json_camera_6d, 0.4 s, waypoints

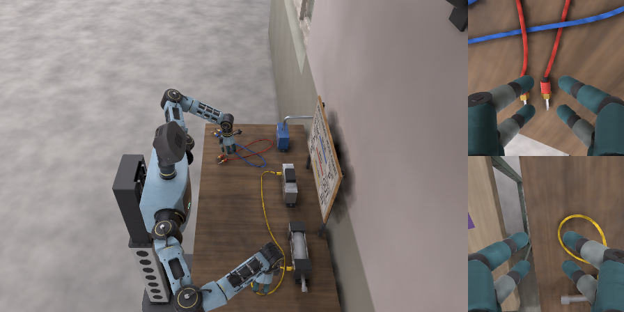R 95 486 1343, -14 68 72, 10 -71 70, 36, tips 18 -26 131, 19 26 131, -19 26 131, -19 -27 131. L -36 -27 1991, 0 69 72, 51 62 -60, 25, tips 19 21 131, 19 -20 131, -19 -20 131, -19 20 130. Base. Camera 2342, 1 -69 -72
{"right": {"position": [0.095, 0.486, 1.343], "rotation": [-0.986, -0.165, -0.033, 0.096, -0.712, 0.696], "gripper": 0.036, "thumb": [0.018, -0.026, 0.131], "index": [0.019, 0.026, 0.131], "middle": [-0.019, 0.026, 0.131], "ring": [-0.019, -0.027, 0.131]}, "left": {"position": [-0.036, -0.027, 1.991], "rotation": [0.862, -0.366, 0.350, 0.506, 0.624, -0.595], "gripper": 0.025, "thumb": [0.019, 0.021, 0.131], "index": [0.019, -0.020, 0.131], "middle": [-0.019, -0.020, 0.131], "ring": [-0.019, 0.020, 0.130]}, "base": [0.000, 0.000, 0.000]}

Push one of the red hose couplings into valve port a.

{"right": {"position": [0.095, 0.486, 1.343], "rotation": [-0.986, -0.166, -0.033, 0.096, -0.711, 0.696], "gripper": 0.035, "thumb": [0.018, -0.026, 0.131], "index": [0.019, 0.026, 0.131], "middle": [-0.019, 0.026, 0.131], "ring": [-0.019, -0.027, 0.131]}, "left": {"position": [-0.036, 0.019, 2.039], "rotation": [0.876, -0.368, 0.313, 0.483, 0.635, -0.603], "gripper": 0.026, "thumb": [0.019, 0.022, 0.131], "index": [0.019, -0.021, 0.131], "middle": [-0.019, -0.021, 0.131], "ring": [-0.019, 0.021, 0.131]}, "base": [0.000, 0.000, 0.000]}
